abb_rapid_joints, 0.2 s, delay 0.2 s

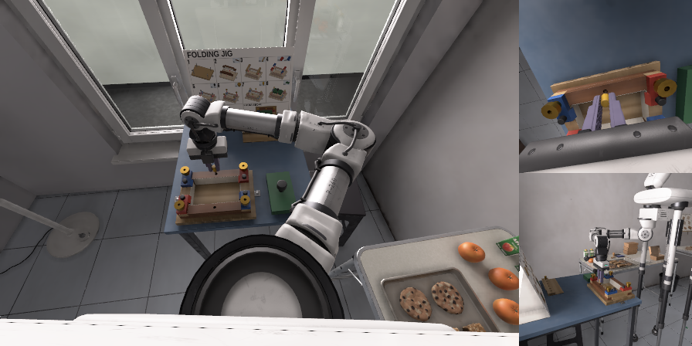R joints 37 86 -90 117 -94 92 -106, 644 164 91, 0 0 -100, 11 -99 0, 14. Torso joints 633. Base. Head 1 55. Camera 242 2 633, 58 1 -82, 2 -100 0
MoveAbsJ [36.5,85.7,-90.3,117.2,-94.2,91.7,-105.9], vmax, fine, tool0;
g_MoveTo 13.7;
Set_torso [632.7];
Set_base [0.0,0.0,0.0];
Set_head [1.3,54.9];

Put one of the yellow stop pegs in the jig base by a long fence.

MoveAbsJ [36.5,85.6,-90.6,117.0,-94.5,91.5,-106.0], vmax, fine, tool0;
g_MoveTo 0.5;
Set_base [0.0,0.1,0.0];
